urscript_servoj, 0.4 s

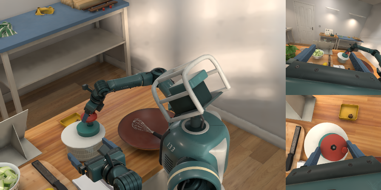R joints 90 73 -84 102 -111 79 53, 519 -428 203, 43 -19 -88, -38 -92 1, 82. L joints 63 53 10 117 -77 80 5, 378 253 568, 62 -78 -7, -78 -62 -4, 110. Torso joints 497. Base. Camera 155 1146 1345, 5 -84 -55, -100 -2 -5
servoj([1.5623, 1.2720, -1.4644, 1.7884, -1.9435, 1.3740, 0.9306]) # right
rq_move(65) # right
servoj([1.0917, 0.9288, 0.1831, 2.0396, -1.3463, 1.4009, 0.0850]) # left
rq_move(0) # left
set_torso([0.497])
set_base([0.000, 0.000, 0.0000])

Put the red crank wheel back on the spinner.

servoj([1.5546, 1.2752, -1.4661, 1.7941, -1.9458, 1.3629, 0.9283]) # right
rq_move(88) # right
set_base([0.000, 0.000, -0.0003])
